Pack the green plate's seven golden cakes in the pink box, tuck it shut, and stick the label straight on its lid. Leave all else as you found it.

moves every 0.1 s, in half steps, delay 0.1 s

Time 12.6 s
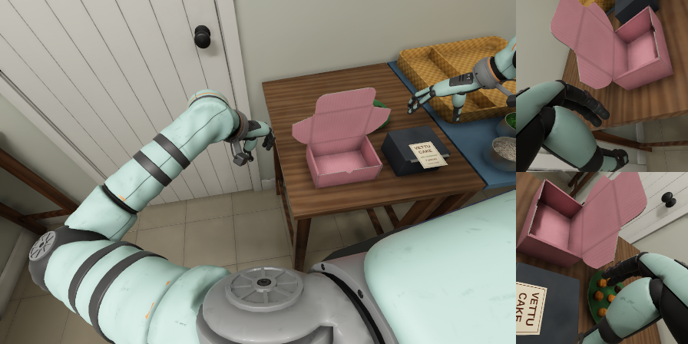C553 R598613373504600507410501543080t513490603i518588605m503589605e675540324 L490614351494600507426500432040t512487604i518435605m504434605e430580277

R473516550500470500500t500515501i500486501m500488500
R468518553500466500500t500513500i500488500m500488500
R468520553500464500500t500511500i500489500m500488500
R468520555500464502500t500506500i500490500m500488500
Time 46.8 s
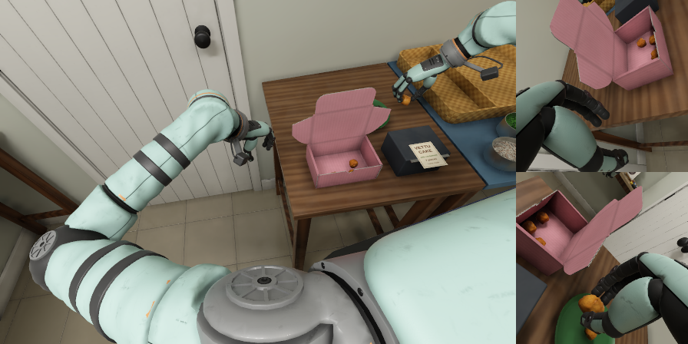C553 R588612386498599512400497509018t513524605i517556605m504555605e667549337 L490615351494600506426500432040t512487604i518435605m504434605e429580277

R433518430496518499500
R414530448498516498500
R407536461498516500500
R404540470498516500500
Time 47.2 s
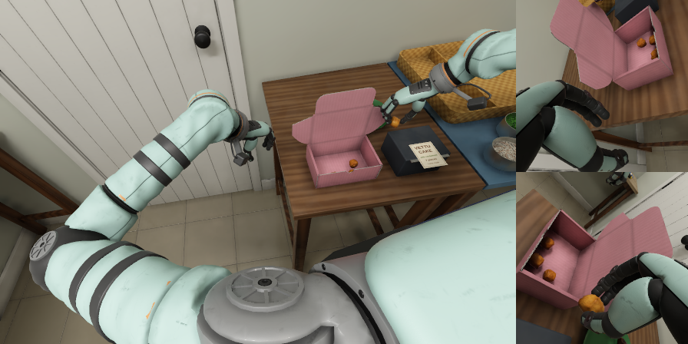C553 R574616370501599510402499521018t513524604i517556605m504555605e664551341 L490615351494600506426500432040t512487604i518435605m504434605e430580277

R408546477498514498500
R413556482498512498500
R426566488500512500500
R443574491500510500500
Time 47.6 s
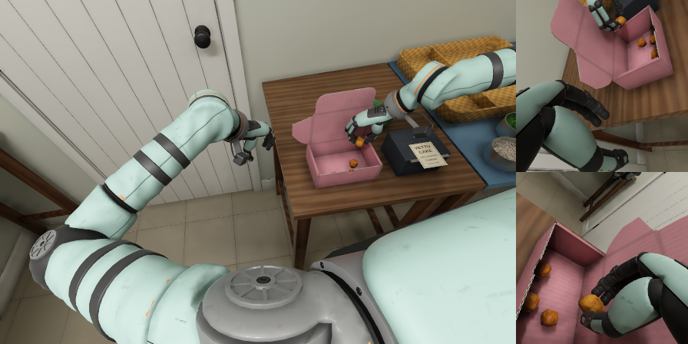C553 R554627365503600508405500531018t513525604i517556605m504555605e647566354 L490615351494600506426500432040t512487604i518435605m504434605e430580277

R471576496500506500500
R493568497
R502548498
R504526499t500502500
